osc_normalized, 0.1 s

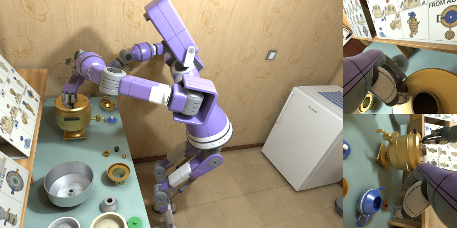R 511 -309 201, 63 -17 -76, 26 97 -1, 14, tips 15 26 124, 15 67 125, 6 44 75, -10 41 66. L 589 19 245, -1 0 -100, -29 -96 0, 30, tips 15 -24 125, 24 -69 125, 6 -70 126, -10 -40 66. Base. Camera 267 1000 909, -14 -82 -56, -99 6 16

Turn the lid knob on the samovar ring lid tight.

[0.000, 0.000, 0.000, 0.000, 0.000, 0.000, 0.70, 0.000, 0.000, 0.000, 0.000, 0.000, 0.000, 0.000, 0.000, 0.000, 0.000, 0.000, 0.000, -0.002, 0.002, 0.002, 0.000, -0.005, 0.001, 0.37, 0.000, 0.000, 0.000, 0.000, 0.000, 0.000, 0.000, 0.000, 0.000, 0.000, 0.000, 0.000, 0.000, 0.000, 0.000]
